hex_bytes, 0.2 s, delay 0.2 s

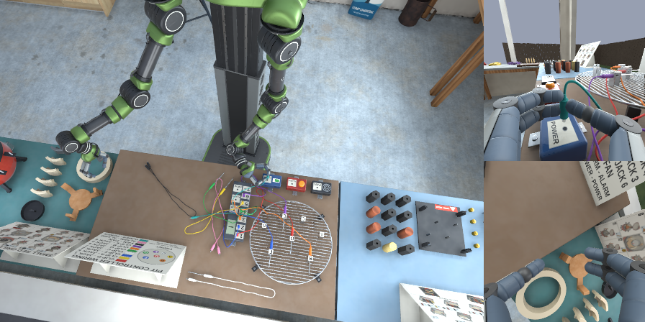R -697 1373 562, 2 90 -43, -50 -37 -79, 55, tips 0 -36 134, 12 36 135, -12 36 135. L 132 1458 562, 92 -1 -40, -40 10 -91, 3, tips 0 10 126, 12 -10 130, -12 -11 130. Base. Camera 2389, 0 91 41, 100 0 0

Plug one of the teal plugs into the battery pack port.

8008008008008008008F48008008008008008008008008007C68077F77F07EB7EDFFF800800800800800800800800800800800800
